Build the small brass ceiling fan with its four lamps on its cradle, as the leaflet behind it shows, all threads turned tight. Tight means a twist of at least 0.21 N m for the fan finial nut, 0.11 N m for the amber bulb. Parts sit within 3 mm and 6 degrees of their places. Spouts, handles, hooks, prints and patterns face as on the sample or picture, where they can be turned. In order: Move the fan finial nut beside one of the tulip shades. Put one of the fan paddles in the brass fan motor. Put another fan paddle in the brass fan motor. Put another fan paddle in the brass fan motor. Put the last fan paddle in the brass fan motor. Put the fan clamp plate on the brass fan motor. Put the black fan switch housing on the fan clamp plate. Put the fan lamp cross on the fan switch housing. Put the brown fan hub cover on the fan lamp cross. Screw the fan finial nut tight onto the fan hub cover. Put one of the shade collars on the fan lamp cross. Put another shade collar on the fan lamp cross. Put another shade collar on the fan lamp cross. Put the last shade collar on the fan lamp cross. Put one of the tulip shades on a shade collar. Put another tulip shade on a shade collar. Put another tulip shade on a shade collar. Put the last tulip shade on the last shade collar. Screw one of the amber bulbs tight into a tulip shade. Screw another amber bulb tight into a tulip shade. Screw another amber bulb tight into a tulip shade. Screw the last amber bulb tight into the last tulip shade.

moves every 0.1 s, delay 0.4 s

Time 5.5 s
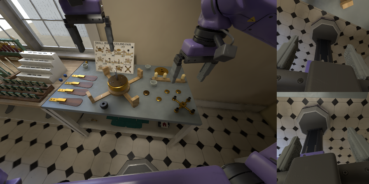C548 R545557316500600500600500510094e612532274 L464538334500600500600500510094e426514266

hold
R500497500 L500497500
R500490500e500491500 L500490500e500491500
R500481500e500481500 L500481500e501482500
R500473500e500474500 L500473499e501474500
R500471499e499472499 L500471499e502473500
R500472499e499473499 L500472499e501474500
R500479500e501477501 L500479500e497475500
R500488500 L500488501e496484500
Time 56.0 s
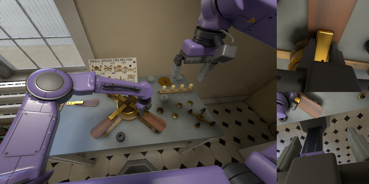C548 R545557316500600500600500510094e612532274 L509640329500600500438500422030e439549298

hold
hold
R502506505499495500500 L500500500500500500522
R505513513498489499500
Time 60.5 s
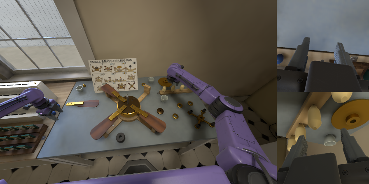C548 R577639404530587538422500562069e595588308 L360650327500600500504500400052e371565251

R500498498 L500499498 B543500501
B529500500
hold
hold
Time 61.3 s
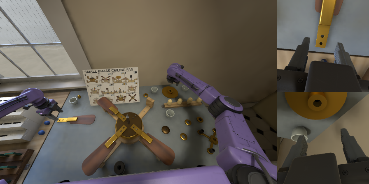C549 R577640402530588537422501562069e596588304 L361651325500600499504499400052e372565247

hold
hold
hold
L503502500
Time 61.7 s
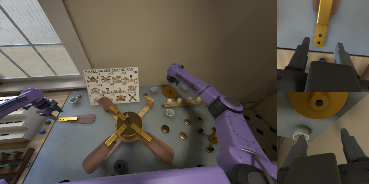C548 R577640403530588538422500562069e595588306 L361650326500600500504500400052e371565249

L508506501
L515511501
L521514501
L526517500
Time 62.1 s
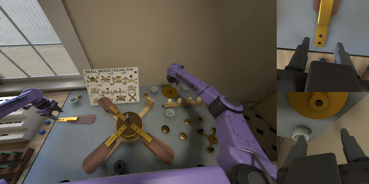C548 R577640403530588538422500562069e595588306 L361650326500600500504500400052e371565249

L528519501
L526521501500499500500
L522523501
L515522501
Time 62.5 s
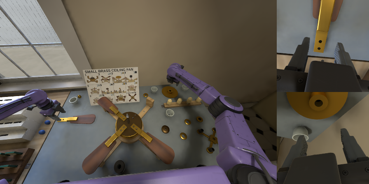C548 R577640403530588538422500562069e595588306 L365654326500600500504500400052e372565250

L509521500
L503515500
L501510500
hold
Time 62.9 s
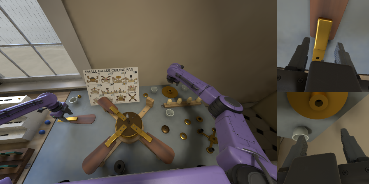C548 R577640403530588538422500562069e595588306 L373660327500600499504499400052e373565254

L500501500500500500460
L500500500500500500460
L500500500500500500460
L500500500500500500490
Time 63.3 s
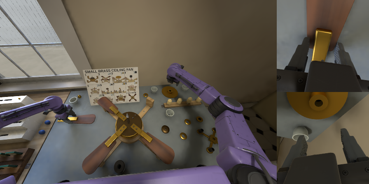C548 R577640403530588538422500562069e595588306 L376667327500600499505499400052e374566257

L500499500500500500490
L501493500500500500490
L502483500
L507464500500499500500e495492484
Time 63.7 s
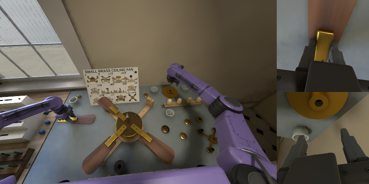C548 R577640403530588538422500562069e595588306 L376667327500600499505499400030e374566258

L512448500500497500500e494490479
L519435501500495500500e495486478
L526432501500494500500e499482485
L539440502500491499500
L551453502499489499500
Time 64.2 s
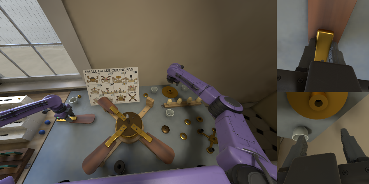C548 R577640403530588538422500562069e596588306 L377662327500600500505500400030e374564255

L564469503499486499500
L572482503499484500500e520470526
L578491503500482500500e525471532
L580496503500482500500e530473536
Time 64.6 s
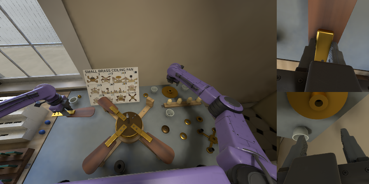C548 R577640403530588538422500562069e596588306 L385640328500600501512501401030e373559249

L581498503500482499500e536473539
L581499503500482499500e541475540
L581500503500482499500e546477539
L581500503500482499500e551480537
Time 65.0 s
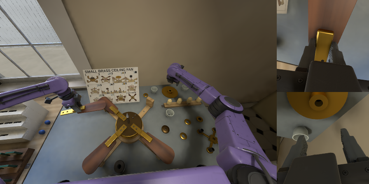C548 R577640403530588538422500562069e595588306 L409632329499600500530500405030e379548256

L581500503500482499500e555484535
L581499503500482499500e558487532
L579499503500482499500e559491528
L575500503500483499500e558494523
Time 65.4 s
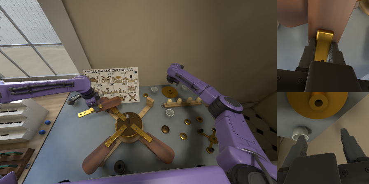C548 R577640403530588538422500562069e595588306 L436631331499600500551500414030e392539270

L560500502500486499500e547498517
L544500502501490499500
L524499501
L510500500
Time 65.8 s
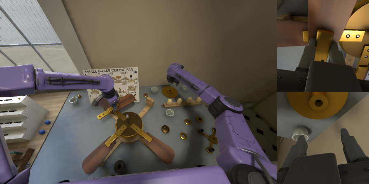C548 R577640403530588538422500562069e595588306 L464631332499600499568500427030e413534282

hold
L500500500500500499500
hold
hold
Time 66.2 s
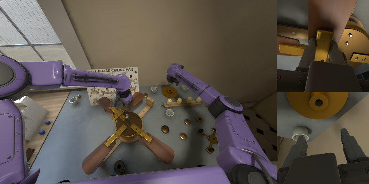C548 R577640403530588538422500562069e595588306 L481631333499600500578500437030e426533287

L505500504
L510501509
L520502519
L528504526
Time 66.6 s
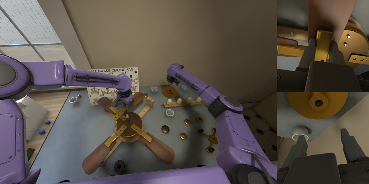C548 R577640403530588538422500562069e595588306 L482632334500600500578500437030e427533287

L535506526
L537508521
L537509509
L534510497e525513506
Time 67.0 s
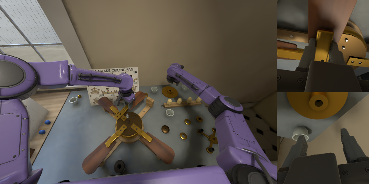C548 R577640403530588538422500562069e596588306 L484632336500600500578500437030e430535289

L529510489
L522509487
L515508490
L509509492
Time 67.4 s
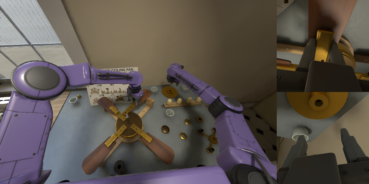C548 R577640403530588538422500562069e595588306 L497635344500600499578500437030e441542294

L504509496
L501510498
L500508500
L500506500
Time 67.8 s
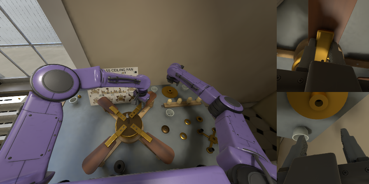C548 R577640403530588538422500562069e595588306 L506638341500600500578500437030e448544295

hold
hold
hold
R500504500 L500501499500500500522
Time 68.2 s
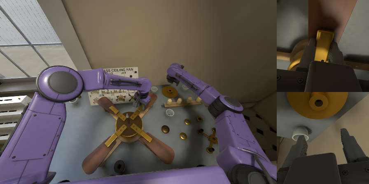C548 R577640403530588538422500562069e595588306 L507641340500600500578500437030e449545295

R501509500
R502519500
R502526500 L500499500
R501533500 L499493500
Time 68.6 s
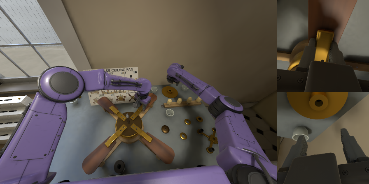C548 R577640403530588538422500562069e595588306 L507642340500600500578500437030e449546296

R500536500 L497485500
R500536500e491516501 L488474497500503500500
R499535499 L476467493500507500500
R500531499 L457465488500513500500e454474487
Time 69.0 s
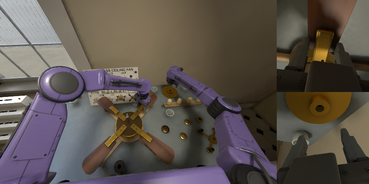C548 R578647403530588538422500562069e595590306 L507642340500600500578500437052e449546296

R500526499 L442467485500518500500e441476483
R499518500 L433470482499521500500e432480478
R499511500 L429471481499522501500e431485473
R499505500 L429471480499522501500
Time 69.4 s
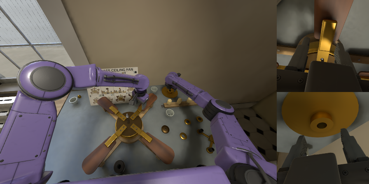C548 R578658403530588537422500562069e592595306 L504635339500600500576500435052e445541293

R500502500500500500460 L429471480500523501500
R500500499500500500460 L429471480499523501500
R500499500500500500460 L428472480499523501500e437507455
R500499500500500500490 L428472480499522501500e440514452
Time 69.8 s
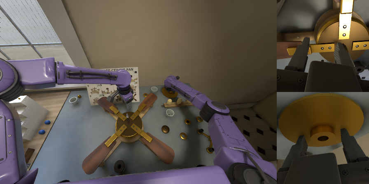C548 R578666403530588538422500562069e590597306 L480623332501600500556500417052e423533286

R500499500500500500490 L428472480500522501500e444520449
R500499500500500500490 L428471480499522501500e451524448
R500498499 L429471480499522501500e458528449
R499492499 L430472481499522501500e464532453
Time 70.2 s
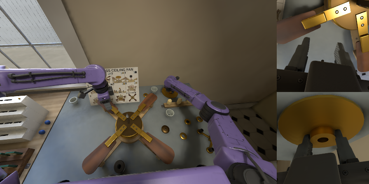C548 R578666403530588537422500562047e589598306 L455612325501600500532500405052e400532271

R498484497500501500500 L434474482499521501500e470536459
R491469492501502500500 L446479485499517501500e478534471
R484457484501504500500 L461486489499512501500
R475447475500506500500 L479492494
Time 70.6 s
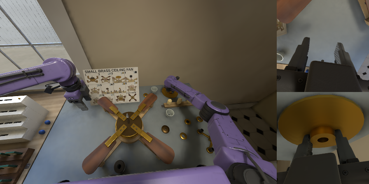C548 R578666403530588537422500562047e589597306 L430602318501600500506500400052e381540253

R469444468499508500500e513483498 L491497497
R463446463499510500500e507484500 L498499499500501501500
R459450461500510500500e502486502
R455457457500511500500e497483505
